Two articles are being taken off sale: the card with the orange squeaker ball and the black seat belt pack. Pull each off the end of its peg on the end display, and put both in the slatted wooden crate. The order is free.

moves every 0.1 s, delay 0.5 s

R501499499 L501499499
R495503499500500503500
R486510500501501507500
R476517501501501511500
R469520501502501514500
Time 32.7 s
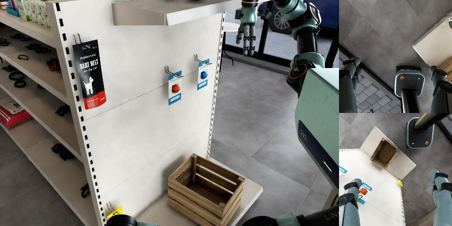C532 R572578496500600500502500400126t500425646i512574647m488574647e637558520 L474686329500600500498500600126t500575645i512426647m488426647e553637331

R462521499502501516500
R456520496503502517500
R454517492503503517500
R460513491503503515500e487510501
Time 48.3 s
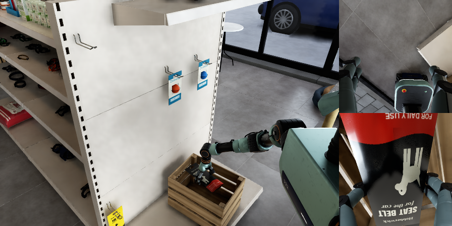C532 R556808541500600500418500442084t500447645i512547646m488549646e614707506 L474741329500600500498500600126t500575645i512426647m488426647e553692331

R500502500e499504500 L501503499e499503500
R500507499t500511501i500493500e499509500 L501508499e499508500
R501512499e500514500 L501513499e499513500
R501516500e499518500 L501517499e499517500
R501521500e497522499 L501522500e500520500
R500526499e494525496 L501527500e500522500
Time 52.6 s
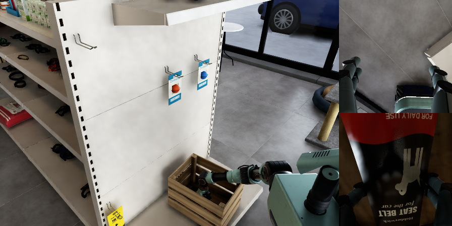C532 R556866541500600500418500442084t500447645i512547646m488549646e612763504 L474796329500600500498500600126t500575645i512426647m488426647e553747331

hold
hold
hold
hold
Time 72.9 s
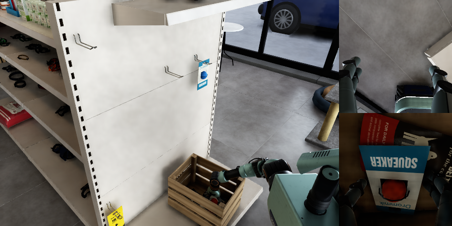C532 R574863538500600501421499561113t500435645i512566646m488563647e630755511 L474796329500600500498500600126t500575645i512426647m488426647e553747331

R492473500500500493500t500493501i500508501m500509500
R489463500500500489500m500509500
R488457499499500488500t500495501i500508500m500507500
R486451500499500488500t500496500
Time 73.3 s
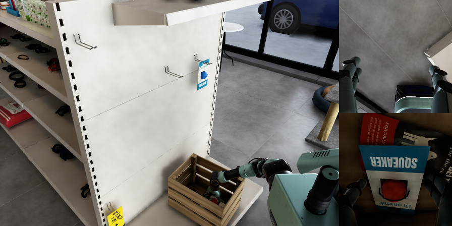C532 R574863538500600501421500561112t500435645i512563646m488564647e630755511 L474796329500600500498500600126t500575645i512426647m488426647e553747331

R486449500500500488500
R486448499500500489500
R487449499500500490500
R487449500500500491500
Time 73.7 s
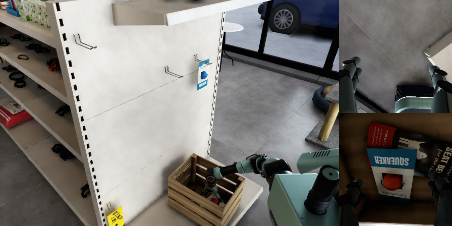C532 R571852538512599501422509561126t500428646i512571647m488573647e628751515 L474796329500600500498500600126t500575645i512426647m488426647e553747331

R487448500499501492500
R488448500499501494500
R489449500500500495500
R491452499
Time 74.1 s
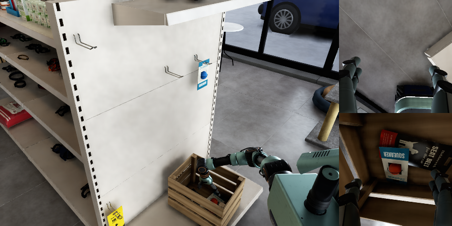C532 R565830538528596501424521561126t500425646i512575646m488574647e621743520 L474796329500600500498500600126t500575645i512426647m488426647e553747331

R493457499500500498500
R495464500
R496474500
R498485499
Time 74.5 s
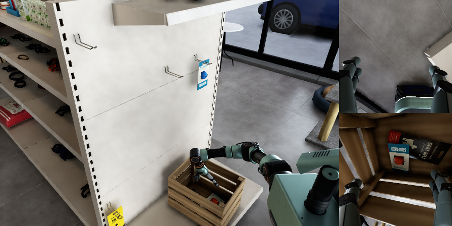C532 R560809538537593500427529562126t500425646i512575646m488574647e615737524 L474796329500600500498500600126t500575645i512426647m488426647e553747331

R500493499500500499500
hold
hold
hold
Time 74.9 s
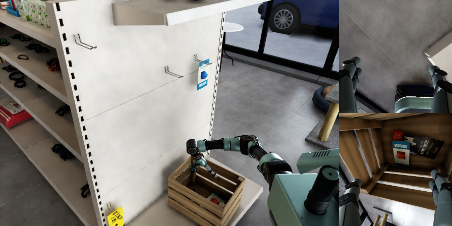C532 R556792538540592501428531562126t500425646i512575646m488574647e611727527 L474796329500600500498500600126t500575645i512426647m488426647e553747331

hold
hold
hold
hold
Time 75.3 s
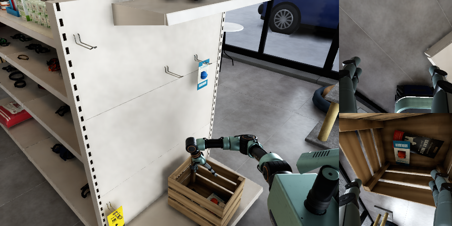C532 R556790538541591501428532562126t500425646i512575646m488574647e611727527 L474796329500600500498500600126t500575645i512426647m488426647e553747331

hold
hold
hold
hold
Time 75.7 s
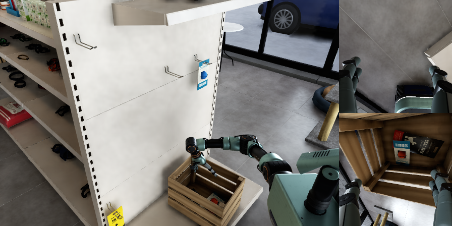C532 R556790538541591501428532562126t500425646i512575646m488574647e611727527 L474796329500600500498500600126t500575645i512426647m488426647e553747331

hold
hold
hold
hold
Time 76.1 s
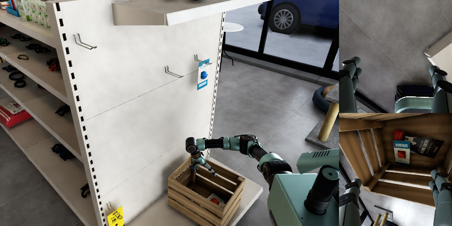C532 R556790538541591501428532562126t500425646i512575646m488574647e611727527 L474796329500600500498500600126t500575645i512426647m488426647e553747331

done
